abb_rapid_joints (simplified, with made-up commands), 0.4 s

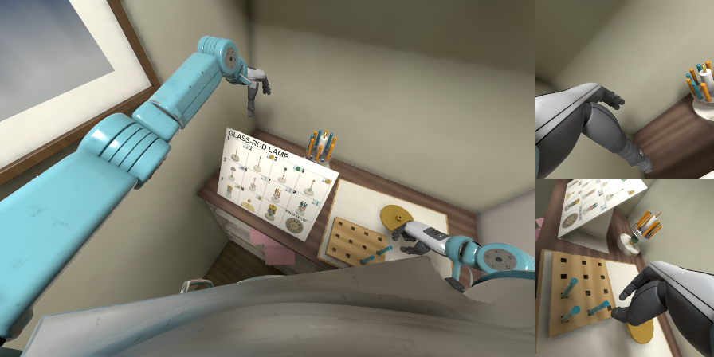R joints -40 12 45 124 60 -67 -42, 193 -432 140, 0 0 -100, 98 19 0, 8, tips 15 30 125, 15 63 126, 6 44 74. L joints 76 -7 -48 40 47 -57 -1, 656 -57 355, 10 -11 -99, -80 58 -15, 96, tips 15 12 123, 21 -106 124, 4 -106 125. Torso joints 456. Base. Camera 99 -10 702, 57 -8 -82, -14 -99 0
T_ROB_R: MoveAbsJ [-40.4,12.4,45.2,124.4,60.2,-67.3,-41.7], v10, fine, tool0;
T_ROB_R: g_MoveTo 8.3;
T_ROB_R: Set_thumb [15.3,30.0,124.8];
T_ROB_R: Set_index [15.3,63.0,126.0];
T_ROB_R: Set_middle [6.4,43.6,74.1];
T_ROB_L: MoveAbsJ [76.0,-7.4,-47.6,39.6,46.6,-56.9,-0.5], v10, fine, tool0;
T_ROB_L: g_MoveTo 96.0;
T_ROB_L: Set_thumb [15.2,12.0,123.1];
T_ROB_L: Set_index [21.2,-105.7,124.2];
T_ROB_L: Set_middle [4.1,-106.2,125.3];
Set_torso [455.8];
Set_base [0.0,0.0,0.0];

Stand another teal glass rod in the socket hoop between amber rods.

T_ROB_R: MoveAbsJ [-42.0,12.1,39.6,121.0,58.4,-60.2,-43.1], v100, fine, tool0;
T_ROB_R: g_MoveTo 8.8;
T_ROB_R: Set_thumb [15.4,29.8,124.8];
T_ROB_R: Set_index [15.0,62.4,125.9];
T_ROB_R: Set_middle [6.3,43.6,73.7];
T_ROB_L: MoveAbsJ [76.0,-7.3,-47.6,39.6,46.7,-56.9,-0.5], v10, fine, tool0;
Set_base [0.0,0.1,0.0];
